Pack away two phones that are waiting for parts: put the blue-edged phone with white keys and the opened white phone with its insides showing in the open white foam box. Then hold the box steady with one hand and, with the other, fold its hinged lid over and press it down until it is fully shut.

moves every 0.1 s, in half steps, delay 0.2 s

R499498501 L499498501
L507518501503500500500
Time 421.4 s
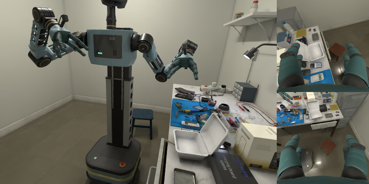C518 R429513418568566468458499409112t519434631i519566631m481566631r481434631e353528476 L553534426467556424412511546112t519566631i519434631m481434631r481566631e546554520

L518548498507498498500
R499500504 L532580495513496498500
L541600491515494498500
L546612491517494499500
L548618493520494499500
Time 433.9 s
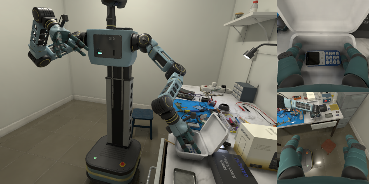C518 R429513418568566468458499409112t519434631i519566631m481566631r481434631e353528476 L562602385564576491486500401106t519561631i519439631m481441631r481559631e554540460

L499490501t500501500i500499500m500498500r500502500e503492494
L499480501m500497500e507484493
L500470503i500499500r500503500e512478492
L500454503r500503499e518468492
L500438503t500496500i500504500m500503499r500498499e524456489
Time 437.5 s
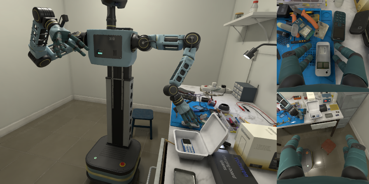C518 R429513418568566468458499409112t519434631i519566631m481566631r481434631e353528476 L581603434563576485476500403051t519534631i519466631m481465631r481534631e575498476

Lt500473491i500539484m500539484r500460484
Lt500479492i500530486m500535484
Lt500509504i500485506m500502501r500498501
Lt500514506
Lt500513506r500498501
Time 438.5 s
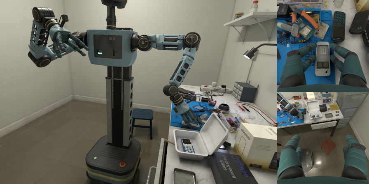C518 R429513418568566468458499409112t519434631i519566631m481566631r481434631e353528476 L580602434562577485476500403032t519524631i519476631m481473632r481527632e575498476

L501480501r500493499
L501456501m500507498
L499428501m500508498r500492498
L494416495500506500500
L488424481500518500500m500509498r500491498
L483446468500530500500t500502500i500497500m500506498r500493498
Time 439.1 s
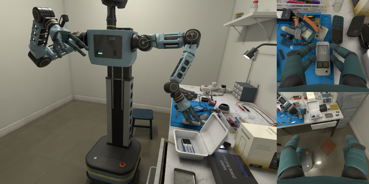C518 R429513418568566468458499409112t519434631i519566631m481566631r481434631e353528476 L581594434562577484476500403032t519524631i519476631m481473632r481527632e574488477

L480472457500540500500r500493497
L478490450500544500500
L475498447500546500500m500507498
L475500447500548500500
L475500447500548500500m500507498
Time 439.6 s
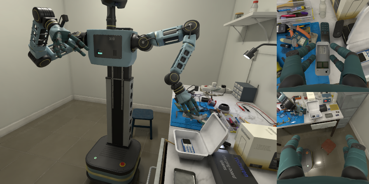C518 R429513418568566468458499409112t519434631i519566631m481566631r481434631e353528476 L576586424556577468450500413037t519526631i519473631m481473631r481527631e573482478

L475500447499548499500
L475500447497548500500m500507498
L475498447499548501500
L477498449499548501500
L475498447500548500500e506512505
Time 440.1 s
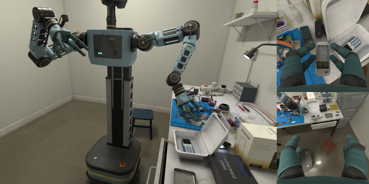C518 R429513418568566468458499409112t519434631i519566631m481566631r481434631e353528476 L572587413543576452426500433037t519526631i519473631m481473631r481527631e573483477

L475500447500548500500m500508498e512524517
L475500447499548501500e510528512
L477498446499548501500e506524503
L477498446499548501500
L477498446500548500500
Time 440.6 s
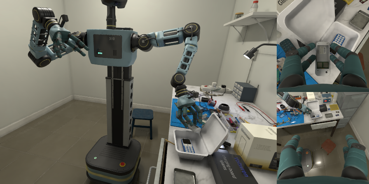C518 R429513418568566468458499409112t519434631i519566631m481566631r481434631e353528476 L566587400521577440406500467037t519526631i519473631m481473631r481527631e574487479

L475498447499548499500
L477498446499548499500r500492499e499524483
L478500450499544501500e498524479
L483500457499538501500e495516476
L488498469499528501500m500508499e493506478
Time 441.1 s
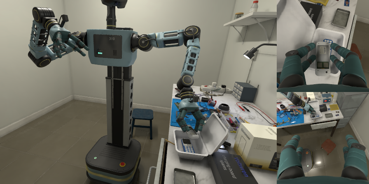C518 R429513418568566468458499409112t519434631i519566631m481566631r481434631e353528476 L560587388500577436400500501037t519526631i519473631m481473631r481527631e574491475

L491496483
hold
hold
hold
Lr500491498
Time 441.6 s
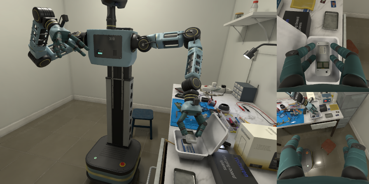C518 R429513418568566468458499409112t519434631i519566631m481566631r481434631e353528476 L559587383491577436401500514037t519526631i519473631m481473631r481527631e573492472

L499502504
L499520504500502500500
L497540503
L499546501
L500544503
L500534503
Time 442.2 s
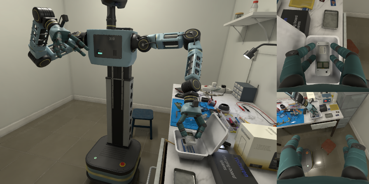C518 R429513418568566468458499409112t519434631i519566631m481566631r481434631e353528476 L558593383490577437401500514037t519526631i519473631m481473631r481527631e574497472

L499528504499500499500t500506500i500495500m500502499r500497499
L499518504t500510500i500491500m500497499r500502499
Lm500495499r500504499
Li500494500m500494500r500505500
Lm500494500r500506500
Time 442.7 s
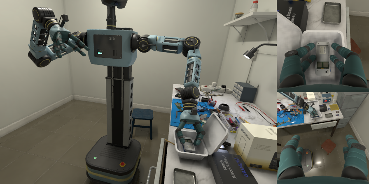C518 R429513418568566468458499409112t519434631i519566631m481566631r481434631e353528476 L559599383491577436401500515051t519534631i519467631m481471631r481529631e575504473

Lm500495501r500506501
hold
hold
Lm500499500
hold
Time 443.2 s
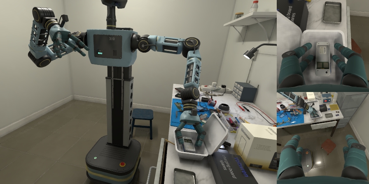C518 R429513418568566468458499409112t519434631i519566631m481566631r481434631e353528476 L559599383491577436401500514056t519536631i519464631m481464631r481536631e575504473

hold
hold
hold
L497496506
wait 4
L499490504
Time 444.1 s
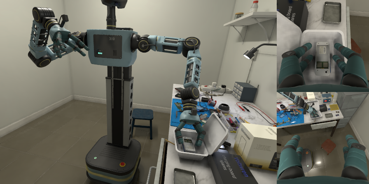C518 R429513418568566468458499409112t519434631i519566631m481566631r481434631e353528476 L559599383491577436401500515056t519536631i519464631m481464631r481536631e575504473

L499480504
L499460504
L499442504t500494500i500506500m500506500r500494500
L499426507500494500500t500488500i500512500m500512500r500488500
L500420511500486500500t500488500i500512500m500512500r500488500
L502442518500472500500t500487500i500512500m500512500r500487500
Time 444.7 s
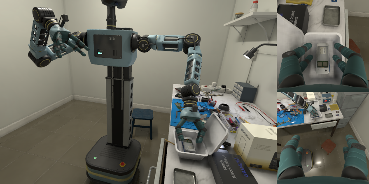C518 R429513418568566468458499409112t519434631i519566631m481566631r481434631e353528476 L559592383491576436401500514051t519534631i519466631m481466631r481534631e574495473

L502470524500462500500t500497499i500503499m500503499r500497499
L502494524500456500500t500492498i500512497m500512497r500488497
L502502524500452500500t500495500i500505500m500505500r500494500
L501504523500452500500t500496500r500496500
L501504523500452500500t500500501m500500501r500499500
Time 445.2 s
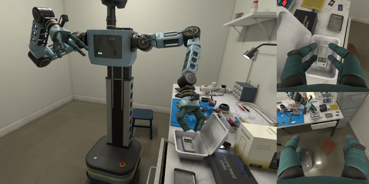C518 R429513418568566468458499409112t519434631i519566631m481566631r481434631e353528476 L560584387508577436401500487020t519518630i519482630m481482630r481517630e575491477

L502504524500452500500t500490496i500515494m500515494r500485494
L504502523500452500500t500499500i500501500m500501500r500499500
L502502524501452499500t500494498i500508497m500509497r500492497
L504502523500452497500t500505502i500494503m500494503r500507503
L502504524501452499500
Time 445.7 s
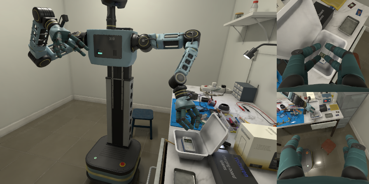C518 R429513418568566468458499409112t519434631i519566631m481566631r481434631e353528476 L561585392529577443411499454009t519513630i519488629m481488629r481511629e575496476

L504504523500452500500
L504504523500452500500m500497501
L504504523499452499500
L504504523500452497500
L504504523501452499500
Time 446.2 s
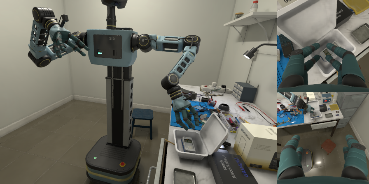C518 R429513418568566468458499409112t519434631i519566631m481566631r481434631e353528476 L563586396546577455431500428016t519517631i519484631m481484631r481516631e575504474

L504504523500452500500
L504504523500452500500
L504504523500452500500
L505502521500454500500
L504502520500458500500
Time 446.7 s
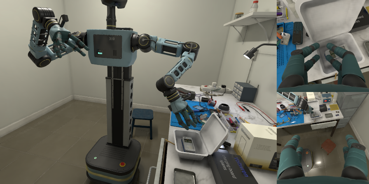C518 R429513418568566468458499409112t519434631i519566631m481566631r481434631e353528476 L564587401559577476463500407017t519517631i519484631m481484631r481516631e573512471

L503502517500466497500
L500500511500478497500
hold
hold
L500498503500500500500
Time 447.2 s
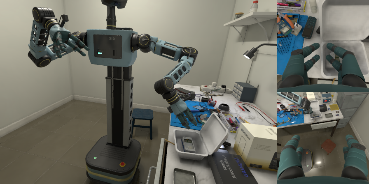C518 R429513418568566468458499409112t519434631i519566631m481566631r481434631e353528476 L565588404564576490485500401017t519517631i519484631m481484631r481516631e571518468

hold
hold
L500518500
L499538499500498500500
L499546499
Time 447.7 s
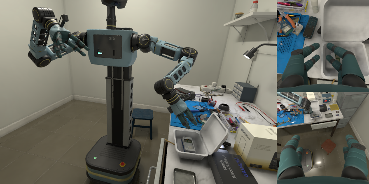C518 R429513418568566468458499409112t519434631i519566631m481566631r481434631e353528476 L565589404564576491485500401017t519517631i519484631m481484631r481516631e570518468

L500540500
L499532501
L500526503
L497516503
hold
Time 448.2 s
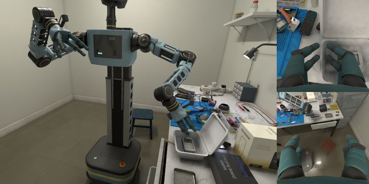C518 R429513418568566468458499409112t519434631i519566631m481566631r481434631e353528476 L565597404564576491486500401017t519517631i519484631m481484631r481516631e568523467

hold
Lt500495500i500505500m500505500r500495500
hold
Lt500495500i500505500m500505500r500495500
Lt500495500i500506500m500505500r500495500
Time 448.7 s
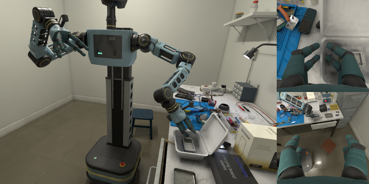C518 R429513418568566468458499409112t519434631i519566631m481566631r481434631e353528476 L565598404564577491486500401011t519513631i519487631m481486631r481514631e568524467

Lt500495500i500505500m500505500r500495500
Lt500495500i500505500m500505500r500495500
Lt500495500i500505500m500505500r500499500
Lt500498499i500504498m500504498r500496498
Lt500496498i500508496m500508496r500491496
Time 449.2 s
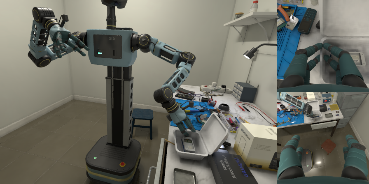C518 R429513418568566468458499409112t519434631i519566631m481566631r481434631e353528476 L565598404564577491486500401000t519507631i519494631m481493631r481509631e568524467

Lt500499498i500504497m500504497r500494497
Lr500495498
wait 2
L500492511
L504488523
L507488542500502500500
L511492559
L511494573
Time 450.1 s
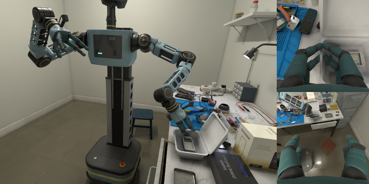C518 R429513418568566468458499409112t519434631i519566631m481566631r481434631e353528476 L566597407564576491486500401000t519507630i519494630m481492631r481508631e570521469

L510496577
L504498578500496500500
L499498575500490500500
L487498561500484500500
L478498548501478501500
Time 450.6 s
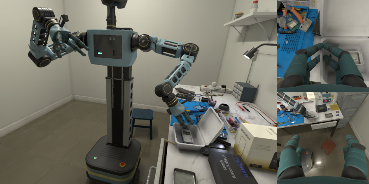C518 R429513418568566468458499409112t519434631i519566631m481566631r481434631e353528476 L568596422564576491487499401000t519507630i519494630m481492631r481508631e574509473

L473498529503476500500
L471498517503476500500
L472498510501478499500
L473498505500480500500
L472498504500480500500
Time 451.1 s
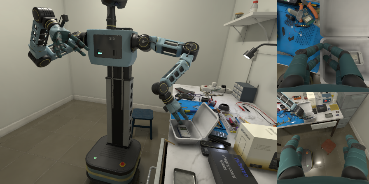C518 R429513418568566468458499409112t519434631i519566631m481566631r481434631e353528476 L563596429564577501501500400000t519507630i519494630m481492631r481508631e573513473

L472498501500478500500
L472498501500478500500
L472500501500478500500
L472500504500480500500
L473498502499480499500
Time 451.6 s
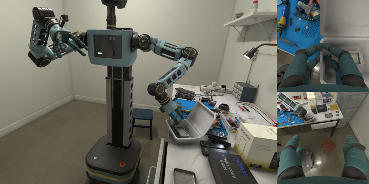C518 R429513418568566468458499409112t519434631i519566631m481566631r481434631e353528476 L557596429563577511517500401000t519507630i519494630m481492631r481508631e571520471

L472498501499480499500
L472498501500480500500
L476504502500482500500
L480508504500486500500
L489508503t500501500i500500499m500501499r500499499
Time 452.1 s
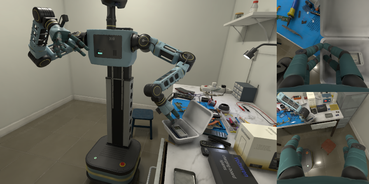C518 R429513418568566468458499409112t519434631i519566631m481566631r481434631e353528476 L552597429561577520531500405000t519507630i519494630m481492631r481508631e568526468

L492504503500496500500t500506501i500494501m500495500r500504500
L497502503t500509501i500490501m500492500r500508500
Lt500508501i500490501m500491501r500509500
Lm500494500r500506500
Lt500502500m500497500
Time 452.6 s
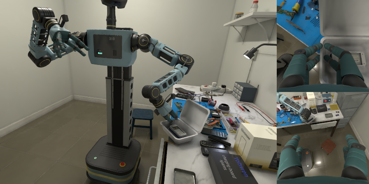C518 R429513418568566468458499409112t519434631i519566631m481566631r481434631e353528476 L550598430560576524536500407009t519514631i519488631m481487631r481513631e566528468

Lm500499500
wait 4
L500498500
hold
hold
hold
R516502504507502493500 L500492503
R536504506514506488500 L500482503
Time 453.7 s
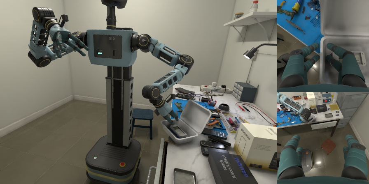C518 R429513418568566468458499409112t519434631i519566631m481566631r481434631e353528476 L550598429560576524536500407018t519517631i519483631m481483631r481517631e566528468

R554508509520508481500 L500462503
R561510510523510478500 L500448500
R546506510518506484500e504498496 L499456501
Re475468504
R504500504503502497500e452444510
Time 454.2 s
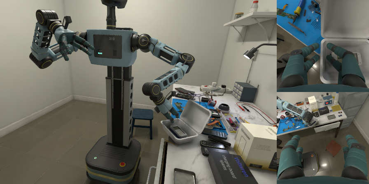C518 R438514419573562472455514412112t519434631i519566631m481566631r481434631e357531474 L550592429560577523536500407018t519517631i519483631m481483631r481517631e568524468

R510502504505504494500e459446509 L500480500501502501500t500512500i500488500m500488500r500512500
R533504506514506485500e484470499 L503452497506508503500t500521500i500479500m500479500r500521500
R554508509522508479500 L508436491512518505500
R567510510526510475500 L512446487519526509500
R571512511529510475500 L516464485523532510500
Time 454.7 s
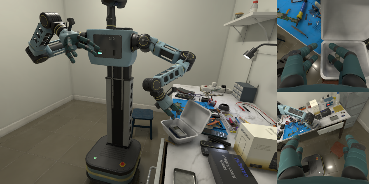C518 R443515419576559474453523415112t519434631i519566631m481566631r481434631e351523475 L550586429560577523534502406043t519531632i519471632m481471631r481529631e570521468

R571510511529510475500 L516476482526536510500
R570510510527512473500 L516480482526538510500
R570510510527512473500 L515482484527538512500
R570512513527512473500 L515480484527538512500
R570512513527510473500 L516480485526538510500
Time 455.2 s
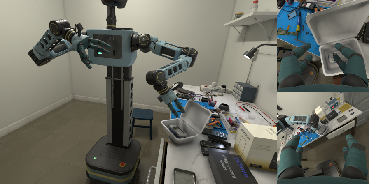C518 R460518421585548479454551427112t519434631i519566631m481566631r481434631e359528472 L554579425559577522506523403059t519538631i519462631m481462631r481538631e571517468

R571510511527512473500 L518480484525536512500
R571510511526512475500 L516480482525536512500
R571510511527512476500 L516480482526538513500
R570512513529510475500 L516480482526538513500
R570512513527510473500 L516480482526538510500
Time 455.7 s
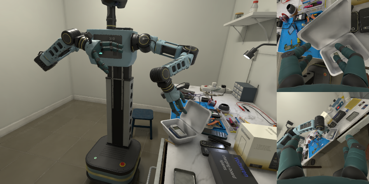C518 R476520423592535481460573444112t519434631i519566631m481566631r481434631e368535470 L558575421558579521477541412059t519538631i519462631m481462631r481538631e571514468

R570512513527512473500 L515480484526538510500
R571510511526512475500 L515480484526538510500
R571510511526512475500 L516480482526538513500
R570510513527512473500 L516480482526538513500
R570512513529512475500 L516480482525536512500
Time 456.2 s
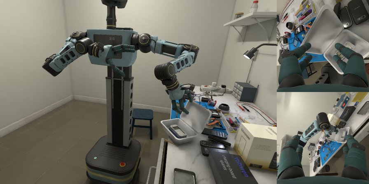C518 R492522425595522479472589464112t519434631i519566631m481566631r481434631e379542471 L561571416557580520451553431059t519538631i519462631m481462631r481538631e571512468

R570512513529512475500 L515480484526536510500
R571510511529512475500 L515480484526538510500
R571510511526512475500 L529484489525536512500
R570510513526512475500 L552492499523534510500
R564510513525510476500 L570502513517526508500
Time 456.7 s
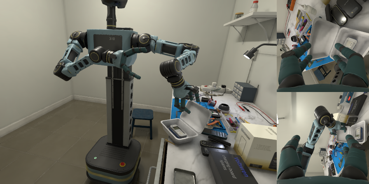C518 R506524426596510475486598483112t519434631i519566631m481566631r481434631e393550475 L565567413556580521432558456059t519538631i519462631m481462631r481538631e571511467

R553508511520508481500 L577510523
R536506509515506487500e540510518 L563510523
R517502505e522504509
Re509500503 L513500507
hold
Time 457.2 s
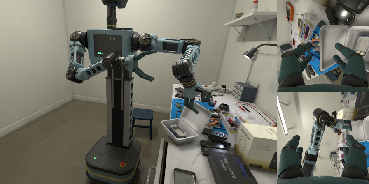C518 R518526428595500470500600500112t519434631i519566631m481566631r481434631e404554480 L579569415555581521424559472059t519538631i519462631m481462631r481538631e574502473

L500498503
hold
L499498504
hold
R499498504
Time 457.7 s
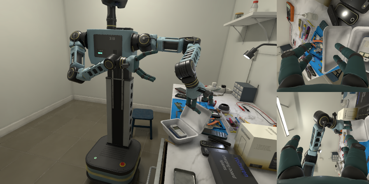C518 R518526428595500470500600500112t519434631i519566631m481566631r481434631e404554481 L580569415555581520424559472059t519538631i519462631m481462631r481538631e574502473

R497498506
hold
hold
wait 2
R497500503
R497504503e500504497 Le500506500
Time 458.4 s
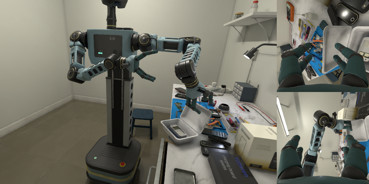C518 R518526428595500470500600500112t519434631i519566631m481566631r481434631e404554481 L580569415555581520424559472059t519538631i519462631m481462631r481538631e574502473

R497508503e501508499
R499512501e503514497 Le501512501
R500516503e503518497 L499496501e500514503
R500522503e501522499 Le500518503
R499526504e501528499 Le500520503
R497530503e501532499 Le502522504
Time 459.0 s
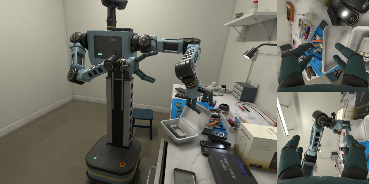C518 R518529428595500470500600500112t519434631i519566631m481566631r481434631e404558481 L579569415555581520424559472059t519538631i519462631m481462631r481538631e575504473

R497534503e501536499 Le502526504
R499538501e501538499 Le502530504
R499540501e501542499 Le502534504
R499544501e501544499 Le502538504
R497546503e501548499 Le502540504
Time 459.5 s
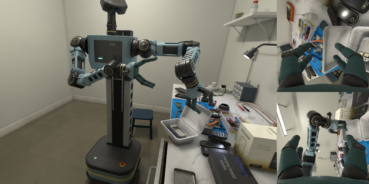C518 R518537428595500470500600500112t519434631i519566631m481566631r481434631e404565481 L579569415555581520424559471059t519538631i519462631m481462631r481538631e575509475

R499550504e501550499 Le502542504
R499552504e500552500 Le500546503
R499554501e500552500 L500496503e500548503
R499556501e500552500 Le500548500
R499556501e500552500 Le500544500
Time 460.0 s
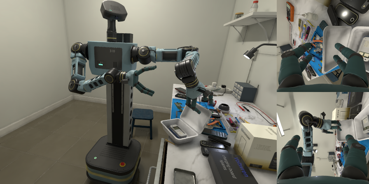C518 R518547428595500470500600500112t519434631i519566631m481566631r481434631e404576481 L579569415555581520424559472059t519538631i519462631m481462631r481538631e575518476

R497556503e500552500 Le497530500
R497556503e500552500 Le494516500
R497556503e500552500 Le494512500
R499554501e500552500 Le493512499
R499550501e501550499 Le492516500
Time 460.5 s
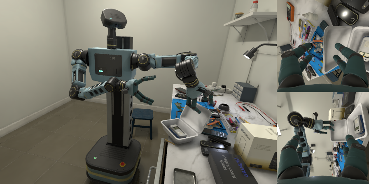C518 R518561428595500470500600500112t519434631i519566631m481566631r481434631e403588481 L580568415555581520424559471059t519538631i519462631m481462631r481538631e575523476

R500550503e501550499 Le492516500
R499548504e501550499 Le492516500
R499548504e501550499 Le490516502
R497548503e501550499 Le489516500
R499546501e501550499 Le489516500
